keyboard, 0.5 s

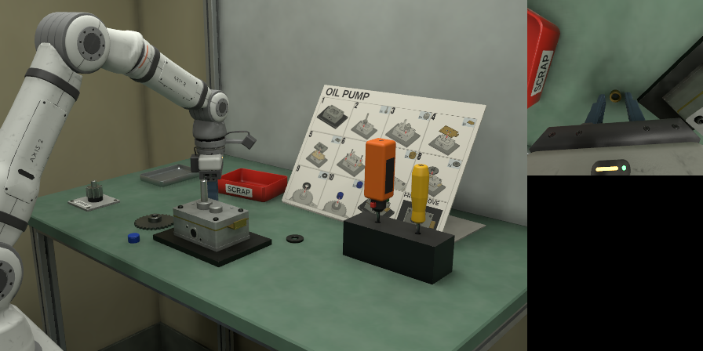R -122 463 1340, 0 100 0, 2 0 -100, 34. Camera 491, -1 29 96, 100 2 0

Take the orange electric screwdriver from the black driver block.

> r50 s1
